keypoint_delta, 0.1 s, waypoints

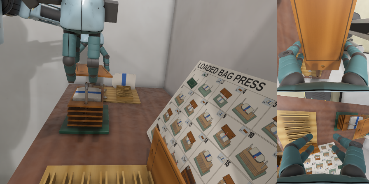R -97 68 385, -7 92 37, -16 -38 91, 49, tips 19 -33 131, 19 33 131, -19 33 131, -19 -33 131. L -168 133 764, -2 100 -3, -95 -3 -31, 106, tips 19 61 131, 19 -61 131, -19 -61 131, -19 61 131. Base. Camera 333, 3 27 96, 100 -10 0

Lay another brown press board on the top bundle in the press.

R500500500501502496499498504t500500500i500500500m500501500r500499500 L495513500514503529494496487t500484503i500523503m500525504r500476504 B500500500
